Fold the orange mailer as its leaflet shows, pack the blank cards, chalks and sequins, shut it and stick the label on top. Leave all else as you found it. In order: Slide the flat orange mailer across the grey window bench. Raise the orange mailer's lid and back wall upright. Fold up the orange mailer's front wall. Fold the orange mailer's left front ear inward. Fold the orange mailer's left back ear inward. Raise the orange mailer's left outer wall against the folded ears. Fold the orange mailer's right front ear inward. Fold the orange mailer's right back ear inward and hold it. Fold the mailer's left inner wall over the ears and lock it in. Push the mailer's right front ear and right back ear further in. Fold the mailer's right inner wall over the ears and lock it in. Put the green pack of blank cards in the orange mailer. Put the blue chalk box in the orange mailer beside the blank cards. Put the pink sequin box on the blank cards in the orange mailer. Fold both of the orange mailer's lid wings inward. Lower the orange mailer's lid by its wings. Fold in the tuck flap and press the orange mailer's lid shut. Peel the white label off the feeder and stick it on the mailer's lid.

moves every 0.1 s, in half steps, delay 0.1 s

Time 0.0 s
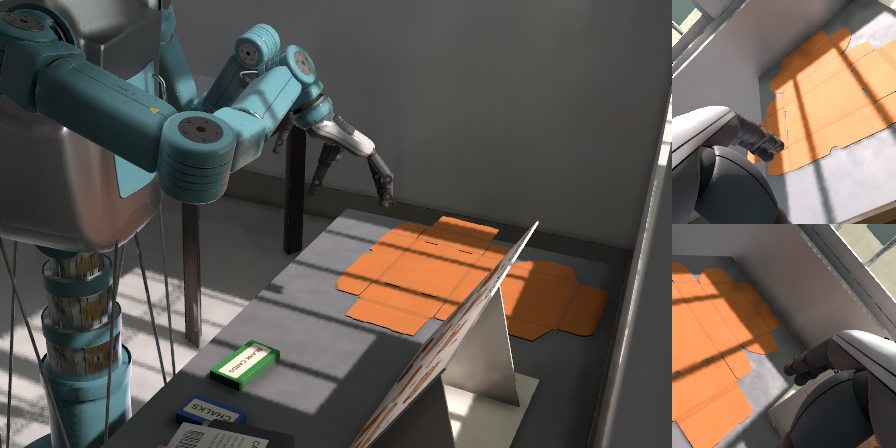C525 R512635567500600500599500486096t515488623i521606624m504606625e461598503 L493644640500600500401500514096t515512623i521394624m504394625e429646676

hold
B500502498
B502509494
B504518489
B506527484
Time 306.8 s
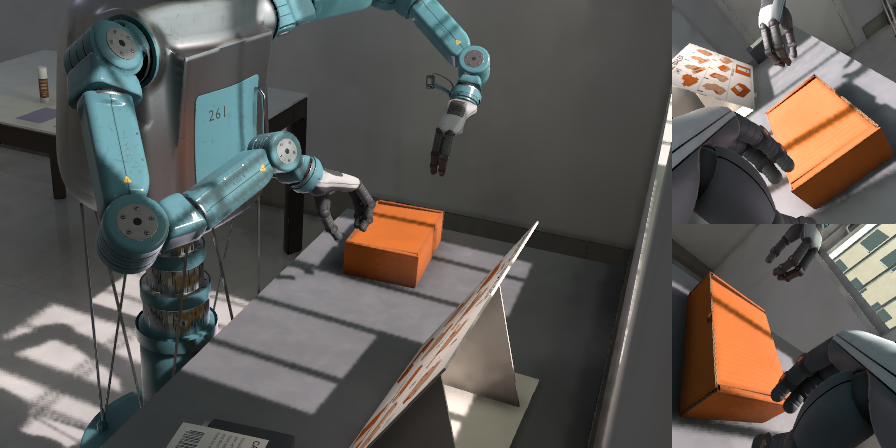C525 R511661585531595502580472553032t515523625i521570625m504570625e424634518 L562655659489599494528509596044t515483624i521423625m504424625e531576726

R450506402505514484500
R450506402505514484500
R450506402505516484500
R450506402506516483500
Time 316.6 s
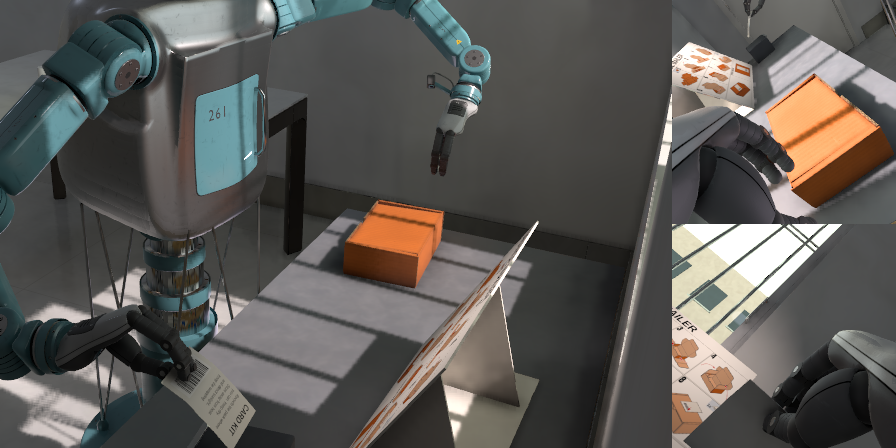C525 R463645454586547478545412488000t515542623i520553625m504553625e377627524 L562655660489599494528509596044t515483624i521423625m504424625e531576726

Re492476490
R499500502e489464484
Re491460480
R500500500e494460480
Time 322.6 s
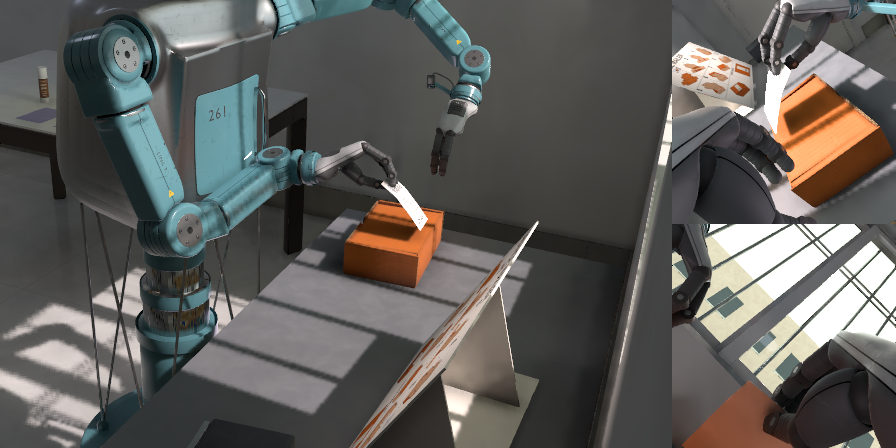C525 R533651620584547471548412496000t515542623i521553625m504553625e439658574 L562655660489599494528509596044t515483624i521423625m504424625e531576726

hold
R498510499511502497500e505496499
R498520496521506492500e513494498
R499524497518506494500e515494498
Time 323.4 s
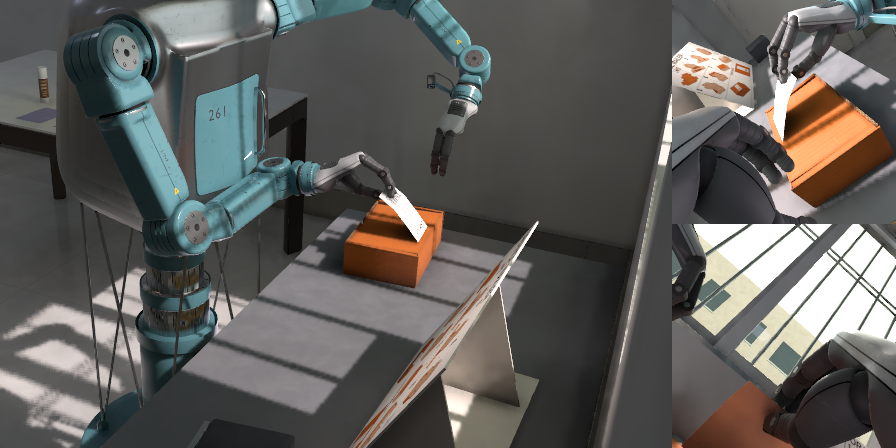C525 R532657619584547474544412486000t515542623i521553625m504553625e441657573 L562655660489599494528509596044t515483624i521423625m504424625e531575726

R489516503503500507500 L499500495
R488518504503500507500 L489504465501502498500
R488518504503500507500 L476508432502502497500
R488520504502500508500 L471508412501502494500
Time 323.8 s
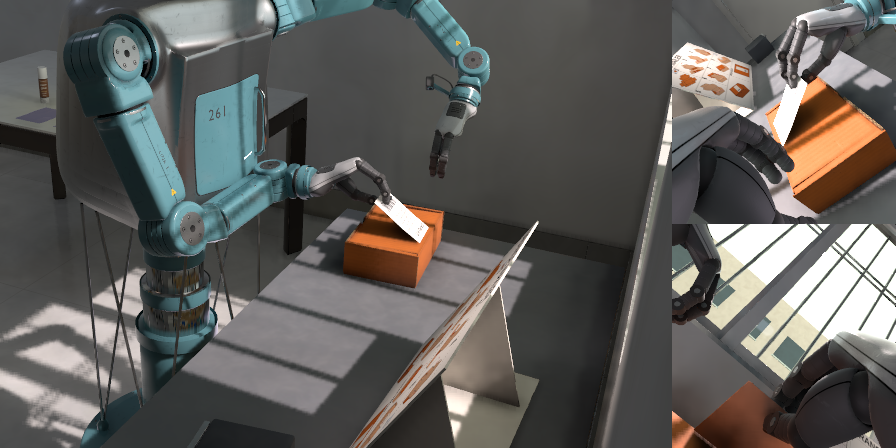C525 R530660620582551475548414484000t515542623i521553625m504553625e439658574 L560656653490599495529507595044t515483624i521423625m504424625e534574722

R488518504502500508500 L471508410501502494500
R491520504502500508500 L470508411501502494500
R492520502503500507500 L470510411499502495500e525490440
R492520502503500507500 L471510412499502495500e523496439
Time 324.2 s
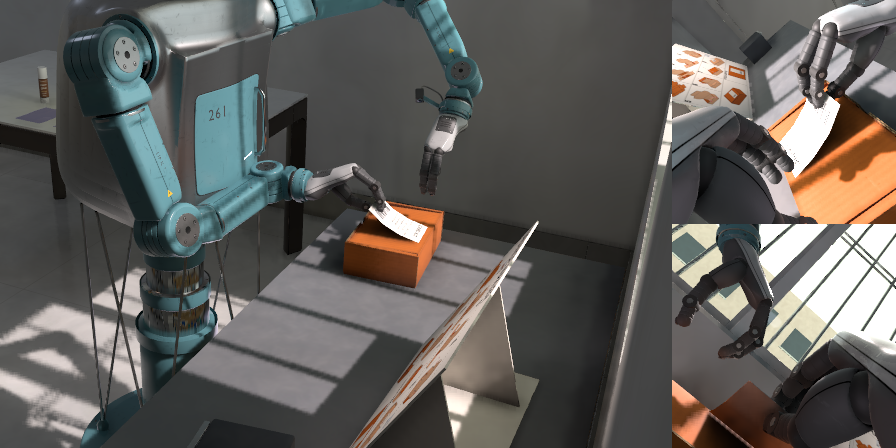C525 R528665621579556475553417483000t515542623i521553625m504553625e437659575 L553658634495600496531505595044t515483624i521423625m504424625e539571709

R493518503503500507500 L470510414500502496500e521494431
R496512502501500505500 L473514418501502494500e520496428
L476524427e515506432
L486538454499500497500
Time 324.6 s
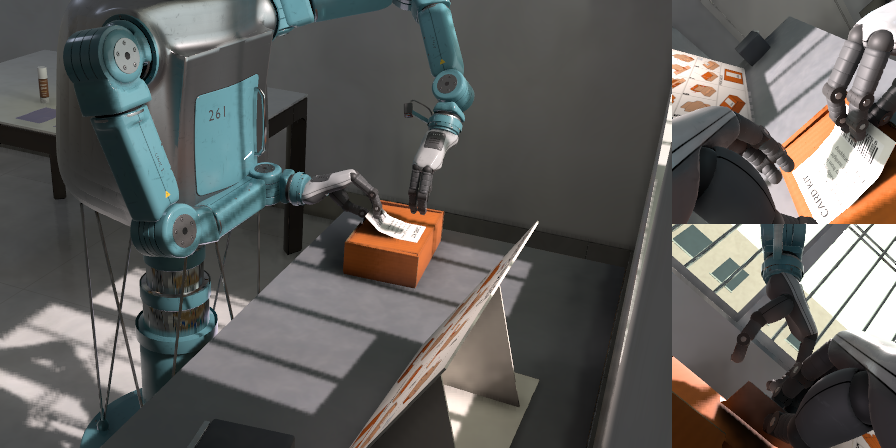C525 R527667621577559476556419482000t515542623i521553625m504553625e436659575 L548661617498600498532503595044t515483624i521423625m504424625e543570694

L494550482
L499548497498500499500e507526481
L500536500e504508479
L500520500e501498482
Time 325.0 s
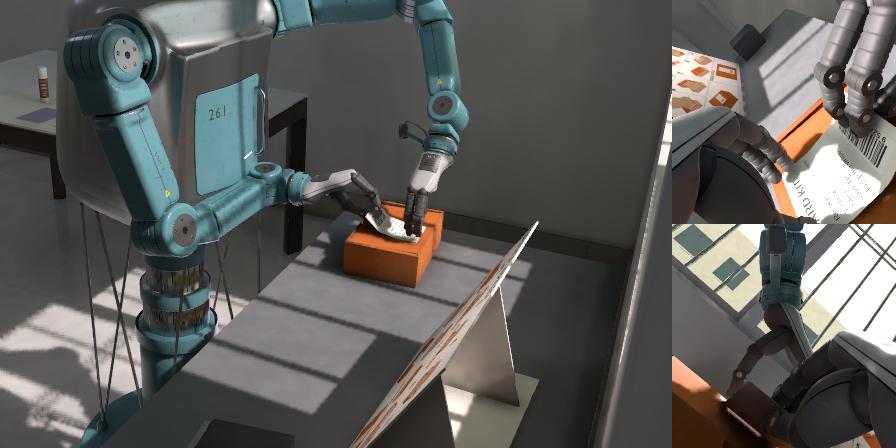C525 R527667621577559476556419482000t515542623i521553625m504553625e436659575 L547670615498600497532504595044t515483624i521423625m504424625e545575688

hold
hold
hold
hold
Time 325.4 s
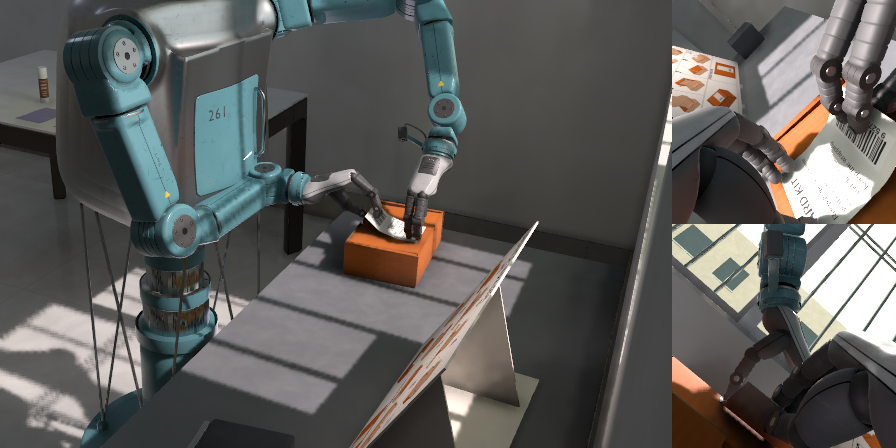C525 R527667621578558476556419482000t515542623i521553625m504553624e436659575 L547670615499600497532503595044t515483624i521423625m504424625e545573687

hold
R503500499
hold
hold
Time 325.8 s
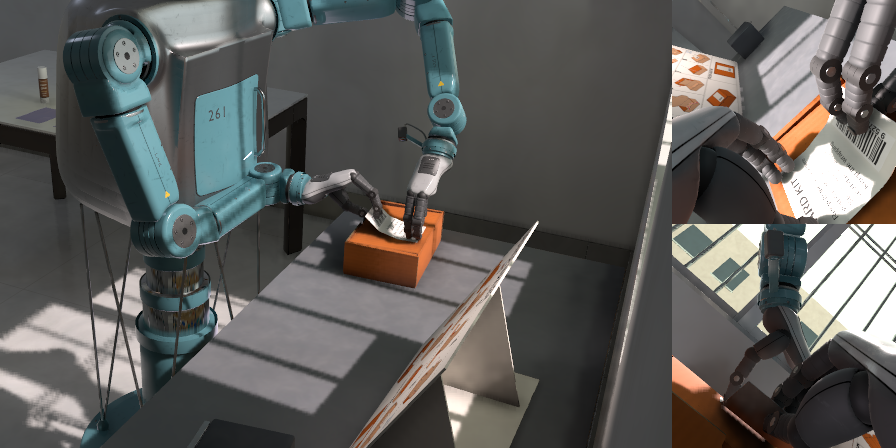C525 R527667621577559476556419482000t515542623i521553625m504553624e436659575 L547670615499600498532503595044t515483624i521423625m504424625e545573687

hold
Rt501504499i500496499m500498500
Rt501500500i500499500m500499500
Rt500499500i500501500m500501500
Rt500498500i500502500m500502500 Lt499499501
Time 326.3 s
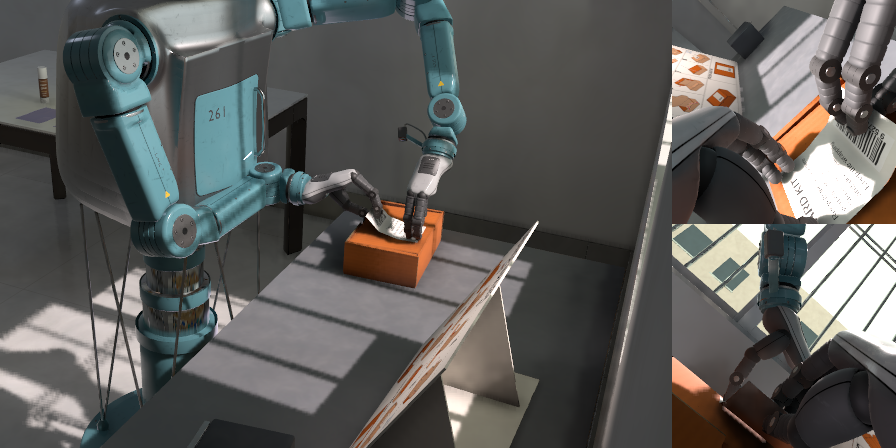C525 R527667621577559476556419482000t515541624i521553625m504553625e436659575 L547670615499600498532503595044t515483624i521423625m504424625e545573687

Rt500498500i500503500m500503500
Rt500497500i500503500m500503500
Rt500491500i500507500m500507500
Rt500490500i500507500m500507500
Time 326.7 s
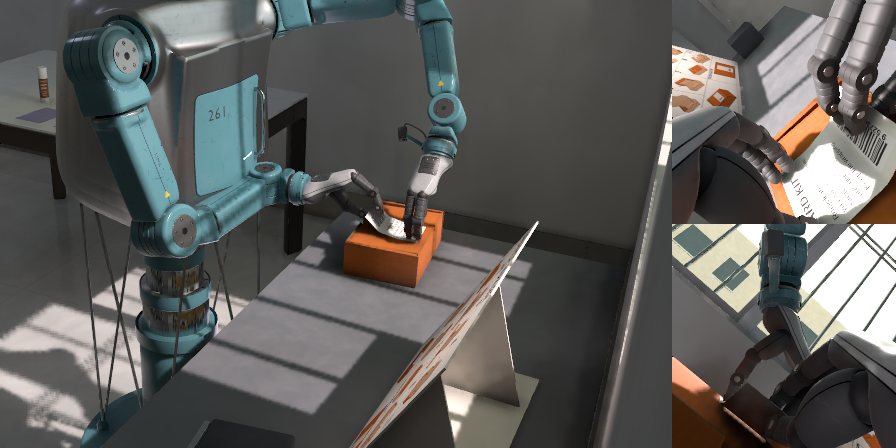C525 R527667621578558476556419482004t515538624i521556625m504557625e436659575 L547670615499600498532502595044t515483625i521423625m504424625e545573687

Rt500490500
Rt500493501
Rt500495501
hold
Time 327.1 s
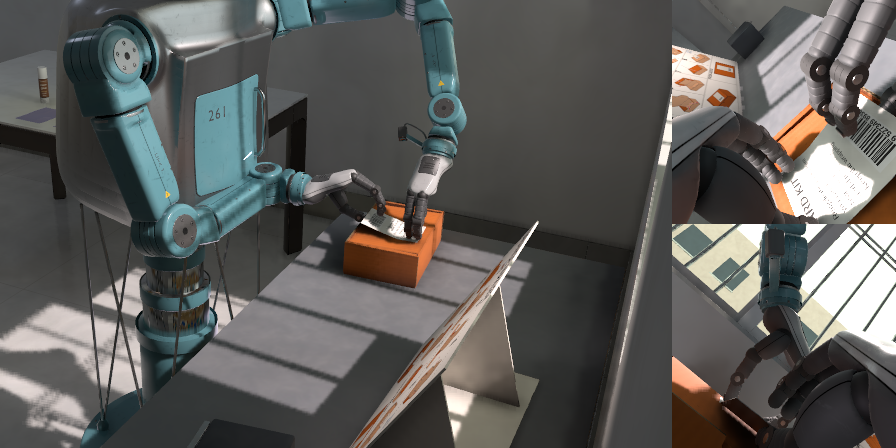C525 R527667621578558476556419482021t515527624i521563625m504563625e436659575 L547670615499600498532502595044t515483625i521423625m504424625e545573687

R493500496t500499500 Lt498500499
R486504489t500501500
R479504478t499502500e484502472
R474502461t497502500e481500458
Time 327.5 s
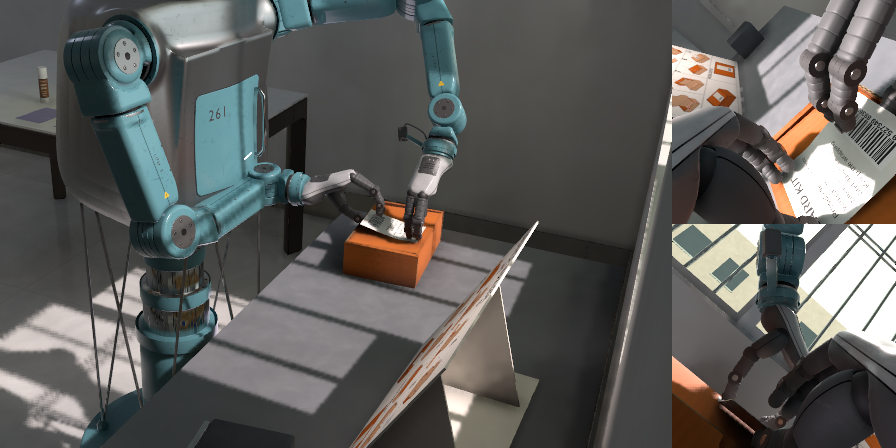C525 R525668620578558476555419482022t517526625i521563625m504563625e434660573 L547670615499600498532502595043t516482624i521423625m504424625e545573687

R481496446500498500500t499503500e479498443
R487494436500494500500e478496428
R496490422500486500500t500502500e479486403 Lt498501501
R507486408500476500500t500501500
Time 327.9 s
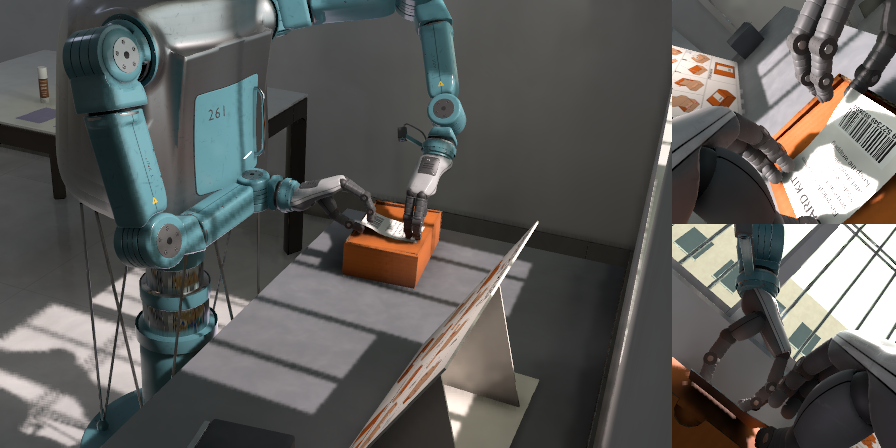C525 R521667609578559479556419483019t515529624i521563625m504563625e430658558 L547670615499600498532503595043t515482624i521423625m504424625e545573687

R512478400500468500500
R511476401499466502500
R509476412500468507500
R503478429500470516500
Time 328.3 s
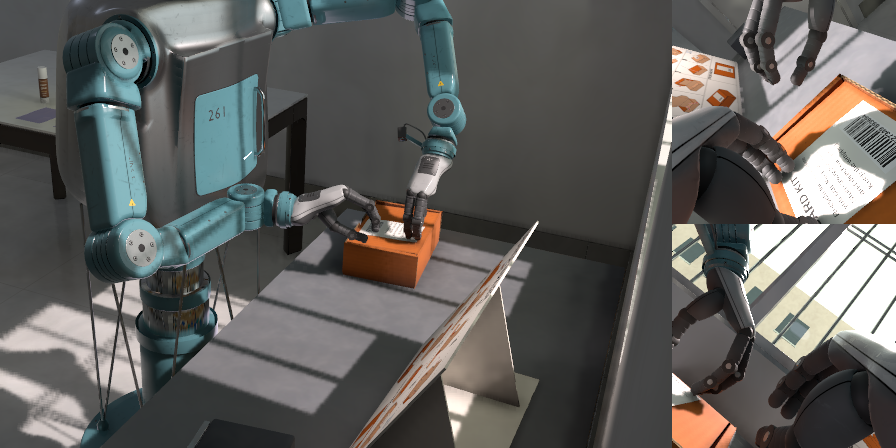C525 R523662589580559496559420497018t515530625i521563625m504563625e425646531 L547670615499600498532503595044t515482624i521423625m504424625e545573687

R499476441496470521500
R495476443495470523500 Lt498501500
R495476443498470522500
R496476446498470522500e494396433 Lt498502500
